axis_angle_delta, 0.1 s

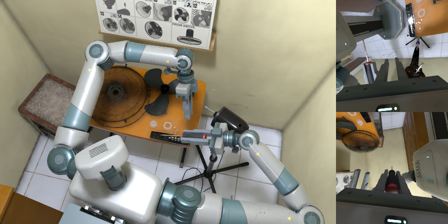R 344 -149 1075, -14 94 -32, -96 -5 27, 30. L 451 -128 1060, -44 -24 -86, 89 -4 -44, 24. Base. Camera -102 -276 2259, 40 18 -90, 35 -94 -3

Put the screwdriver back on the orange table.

right position: -0.4 1.8 0.0; rotation: 0.26 -0.71 0.65 2.3; gripper: 0.0
left position: -1.2 1.7 0.9; rotation: -0.17 0.98 -0.06 16.4
base: 0.0 0.0 0.0
